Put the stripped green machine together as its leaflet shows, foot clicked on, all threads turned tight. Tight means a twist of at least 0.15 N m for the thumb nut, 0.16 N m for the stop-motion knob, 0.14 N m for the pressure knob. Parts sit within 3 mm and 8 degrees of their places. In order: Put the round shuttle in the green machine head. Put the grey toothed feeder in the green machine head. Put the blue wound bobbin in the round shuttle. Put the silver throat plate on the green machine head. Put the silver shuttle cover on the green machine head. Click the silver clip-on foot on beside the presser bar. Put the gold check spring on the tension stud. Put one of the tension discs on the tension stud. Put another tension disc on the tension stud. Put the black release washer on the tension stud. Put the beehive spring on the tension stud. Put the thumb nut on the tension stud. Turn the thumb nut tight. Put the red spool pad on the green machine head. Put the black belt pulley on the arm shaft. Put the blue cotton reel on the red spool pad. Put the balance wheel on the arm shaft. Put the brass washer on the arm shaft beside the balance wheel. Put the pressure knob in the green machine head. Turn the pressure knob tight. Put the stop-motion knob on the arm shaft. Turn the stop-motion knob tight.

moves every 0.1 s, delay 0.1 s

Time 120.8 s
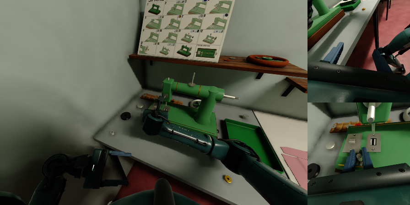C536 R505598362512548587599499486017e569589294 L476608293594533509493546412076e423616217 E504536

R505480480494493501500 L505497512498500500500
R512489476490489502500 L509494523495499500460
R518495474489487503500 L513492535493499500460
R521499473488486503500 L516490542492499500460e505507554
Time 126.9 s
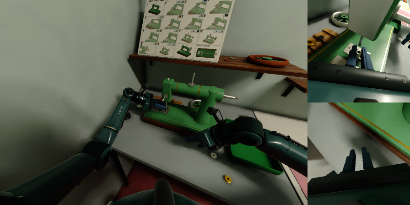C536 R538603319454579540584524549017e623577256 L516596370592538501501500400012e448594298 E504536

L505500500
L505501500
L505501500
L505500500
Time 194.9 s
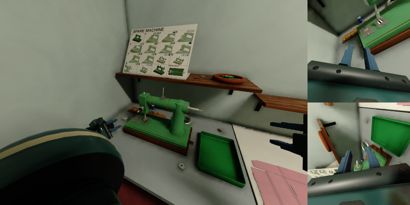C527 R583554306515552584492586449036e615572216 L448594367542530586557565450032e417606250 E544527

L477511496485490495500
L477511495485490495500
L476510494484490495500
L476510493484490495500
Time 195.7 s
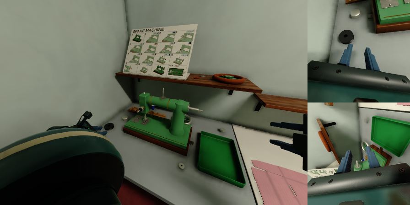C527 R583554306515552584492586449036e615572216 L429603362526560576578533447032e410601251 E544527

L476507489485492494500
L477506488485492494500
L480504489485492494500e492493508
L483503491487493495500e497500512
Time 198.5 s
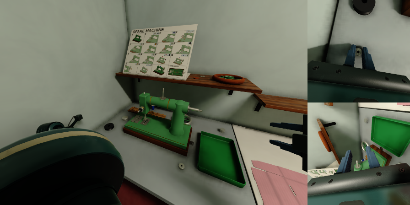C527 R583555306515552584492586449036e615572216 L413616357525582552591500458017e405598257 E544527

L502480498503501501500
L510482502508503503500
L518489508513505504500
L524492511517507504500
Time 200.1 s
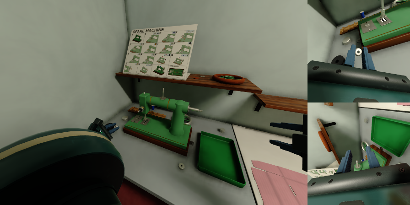C527 R583555306515552584492586449036e615572216 L448597366541529587568554450017e424610248 E544527

L524484499516510502500
L524483497516510502500
L523483496516510501500
L523482495516511501500
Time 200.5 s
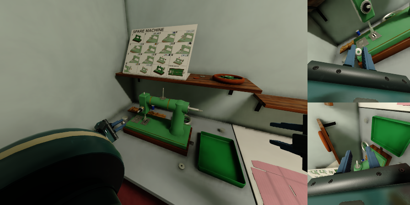C527 R583555306515552584492586449036e615572216 L459590365552510585559568456017e425611248 E544527

L521483495515511501500
L520483494515511501500
L519483494516511500500
L517484493516511500500
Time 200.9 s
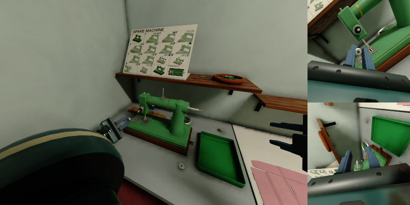C527 R583555306515552584492586449036e615572216 L468583363565493576552577463017e428613251 E544527

L514485493516511500500
L512487494515510500500
L510489496513509499500
L509494503508507499500
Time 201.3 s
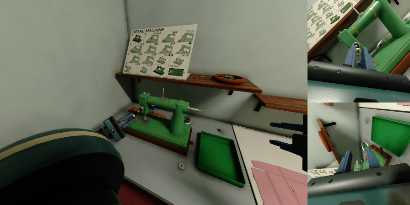C527 R583555306515552584492586449036e615572216 L474576361576476561547585475017e434618257 E544527

L508497509504504500500
L505500508
hold
hold
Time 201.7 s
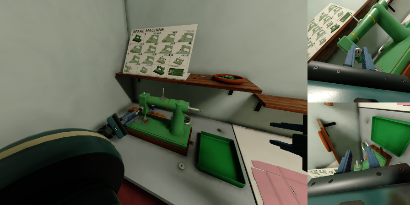C527 R583555306515552584492586449036e615572216 L477575363579471554546586478017e436619263 E544527

L500500500
hold
L501500502
L502500504500499500500
L502499505
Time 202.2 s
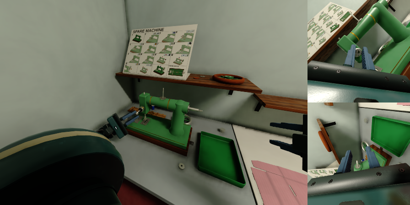C527 R583555306515552584492586449036e615572216 L478575363579472554546586478017e436619263 E544527

L502499504
L502500505
L502500505
L502500505
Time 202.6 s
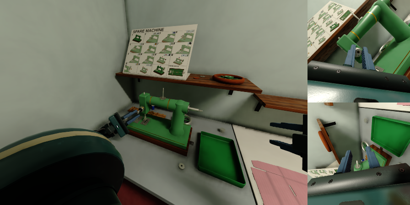C527 R583555306515552584492586449036e615572216 L479575365579472555546586479017e436620265 E544527

L502500505
L503500505
L503500505
L502500505
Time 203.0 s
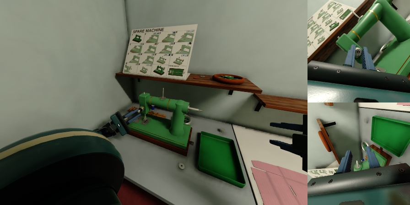C527 R583555306515552584492586449036e615572216 L480575367579472555546586479017e436620267 E544527

L502500505
L502500505
L502500505
L502501505
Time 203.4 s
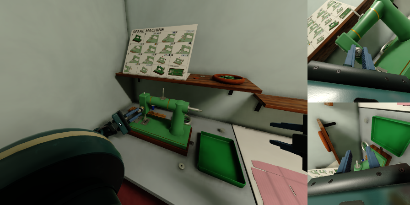C527 R583555306515552584492586449036e615572216 L480574369579472555546586479017e436620270 E544527

L502500505
hold
L501500502
hold
hold
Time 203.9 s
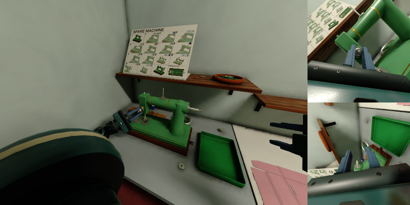C527 R583555306515552584492586449036e615572216 L481575371579472555546586479017e436620271 E544527

L500500500
hold
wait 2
L500500501500500500510
L500500501500500500509
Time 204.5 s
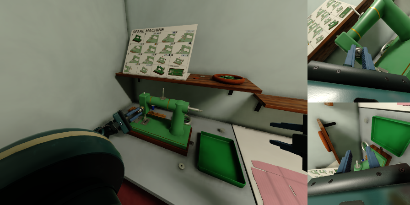C527 R583555306515552584492586449036e615572216 L481575371579472555546586479017e436620271 E544527

hold
hold
hold
hold
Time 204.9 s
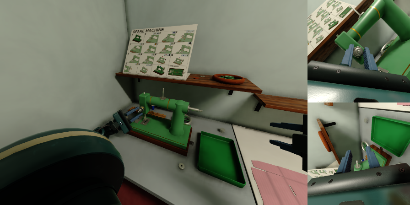C527 R583555306515552584492586449036e615572216 L481575371579472555546586479026e436620271 E544527

L491503490
L484504481500501500500
L494497477498507502500
L511488479495513504500
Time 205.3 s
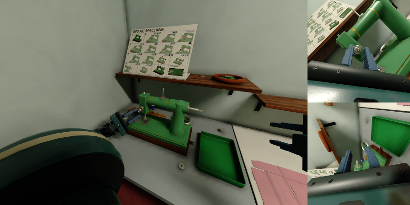C527 R583555306515552584492586449036e615572216 L478576367579472555546586478026e436620267 E544527

L523481483494516505500
L529478485494517505500
L532476487494518505500
L535475488494518505500
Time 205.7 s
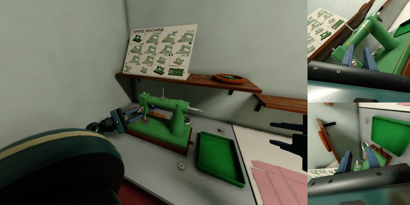C527 R583555306515552584492586449036e615572216 L484570360589479541536587465026e425615273 E544527

L537475490494517506500
L540474490494517506500
L542475489493517506500
L543475489493516507500
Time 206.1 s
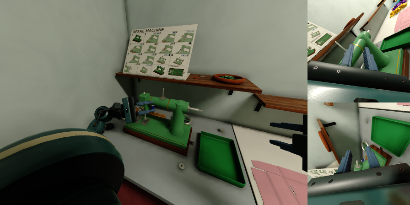C527 R583555306515552584492586449036e615572216 L502558355599491515515585449026e417606293 E544527

L544475487493516508500e497457559
L545476485493516508500e501451557
L542480484494514508500
L537483483494512509500
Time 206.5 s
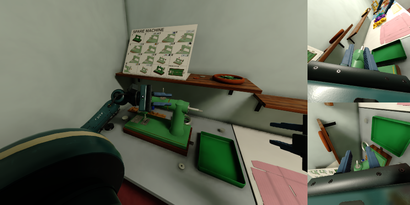C527 R583555306515552584492586449036e615572216 L520547349600503491492579439026e416589318 E544527

L532487482495510510500
L527491481496507511500e514463528
L523494481496506511500e522481523
L522496479496505513500e531490522
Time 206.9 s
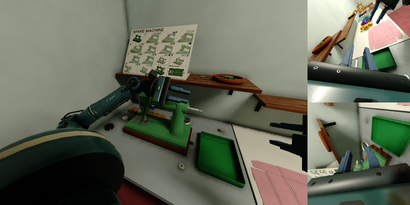C527 R583555306515552584492586449036e615573216 L534542342596516477472571436026e420570333 E544527

L523499476497504516511e537492522
L521504476499502518500
L517508478500500519500
L513511481500499519500
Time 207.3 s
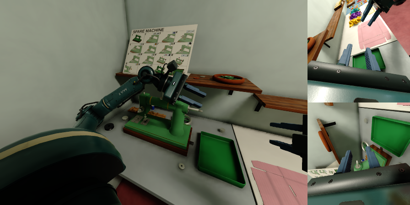C527 R583555306515552584492586449036e615573216 L543542334590533470456561435034e434566343 E544527

L510514481501498519500
L507518484501498519500
L504521486502497519500
L501525488503496519500
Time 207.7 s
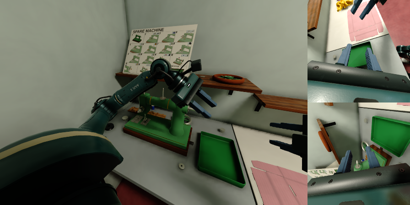C527 R583555306515552584492586449036e615573216 L548548325576559472440545434037e447561348 E544527

L498527490503496518500
L495530492503496518500
L493533493504496518500
L491536494504496518500
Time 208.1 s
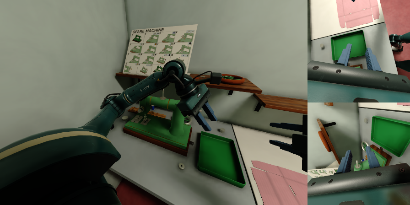C527 R583555306515552584492586449036e615573216 L548559321558579479434530431037e456558349 E544527

L488538497504495518500
L485543499505495519500
L483545501505495518500
L481548503505495517500
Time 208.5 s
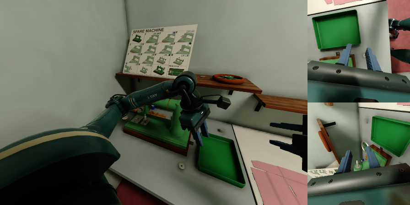C527 R583555306515552584492586449036e615573216 L543576319536593487433516428037e461559349 E544527

L480550505505495517500
L480549505505496516500
L482545505504497514500
L486538504503497511500
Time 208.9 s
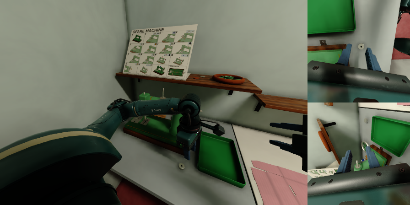C527 R583555306515552584492586449036e615573216 L536594320515599495435506424037e461564348 E544527

L491530503503498508500
L495519501502499505500
hold
hold
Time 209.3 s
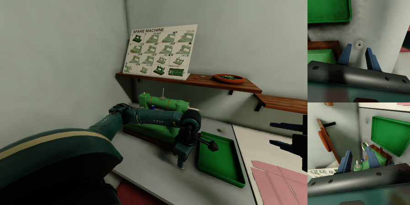C527 R583555306515552584492586449036e615573216 L531610322500600500437500422037e461568347 E544527

hold
hold
L500507499
L500513498500500499500
L500516499
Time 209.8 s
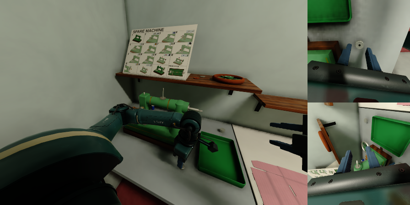C527 R583555306515552584492586449036e615573216 L531611322500600500437500422037e461568347 E544527

L500514500
L500512500
L500508500
L500505500
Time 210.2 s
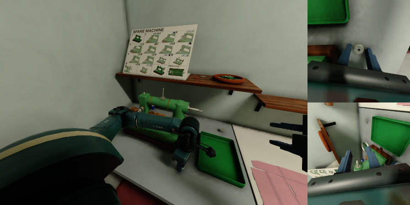C527 R583555306515552584492586449036e615573216 L530617322500600500437500422037e460571347 E544527

hold
L500500500
L500500500499500500476
hold
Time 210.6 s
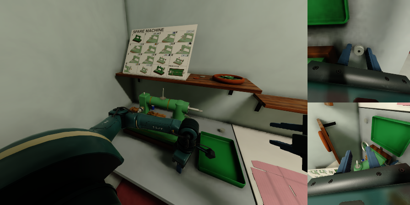C527 R583555306515552584492586449036e615573216 L530618321500600500437500422037e460571346 E544527

L500500500500500500500
hold
hold
hold
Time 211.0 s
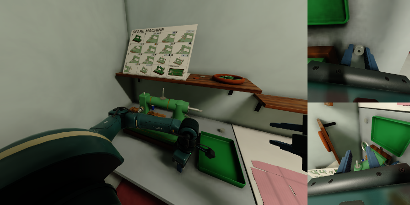C527 R583555306515552584492586449036e615573216 L530618322500600500437500422024e460571346 E544527

hold
hold
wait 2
L500489500
L500479500499500499500
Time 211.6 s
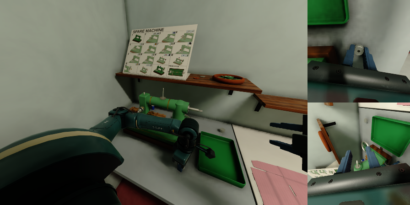C527 R583555306515552584492586449036e615573216 L530618321500600500437500422022e460571346 E544527

L498477498496500496500
L495480496494499493500
L494485496493499492500
L495489497494500494500
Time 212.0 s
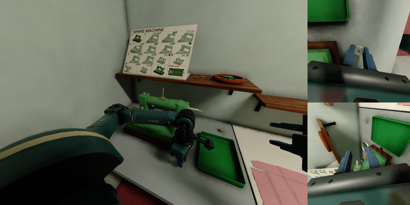C527 R583555306515552584492586449036e615573216 L529609320508600494438500422022e457568347 E544527

L498494498497500497500
hold
L500500500
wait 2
R500496500e500496500 L500495500e499494501
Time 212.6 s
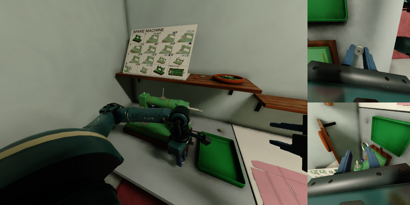C527 R583555306515552584492586449036e615573216 L528607320512599490438500422022e452567347 E544527

R500488500e500488500 L500488500e499486501
R500479500e500480501 L500480500e500480500
R500474500e500475502 L500475500e500477500
R500473500e500474502 L500473500e500476501
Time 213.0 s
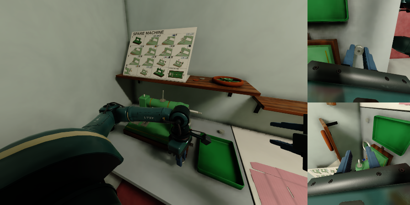C527 R583554306515552584492586449036e615571216 L528606320512599490438500422022e452565347 E544527

R500475500e500476501 L500474500e500476501
R500478500e500478500 L500478500e500478500
R500478500e500478500 L500479500e500478500
R500479500e500479500 L500479500e499478500
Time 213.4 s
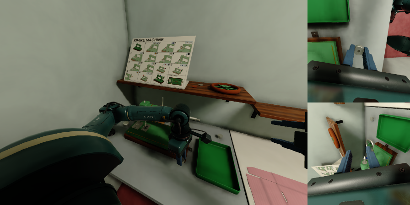C527 R583553306515552584492586449036e615570216 L528605320512599490438500422022e452565347 E544527

R500484500e500483498 L500484500e499481499
R500491500e499489497 L500491500e499487499
L500498500
hold
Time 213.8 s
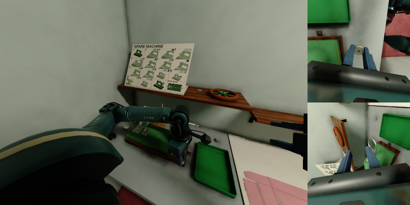C527 R583555306515552584492586449036e615573216 L528607320512599490438500422022e452567347 E544527

hold
hold
L503502501497499496500
L507505503495497491500
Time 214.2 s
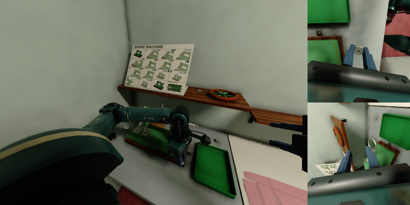C527 R583555306515552584492586449036e615573216 L528607320512599490438499422022e452567347 E544527

L510509504493495488500
L511510504491495486500
L512510505491494484500
L512509506491494484500
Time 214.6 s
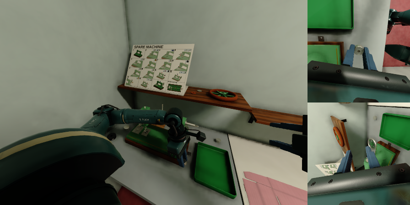C527 R583555306515552584492586449036e614573216 L532610321528594482442501418022e444569345 E544527

R500500500 L511509506491494484500
L510509506491493485500
L509508506491493485500
L509508506491493484500
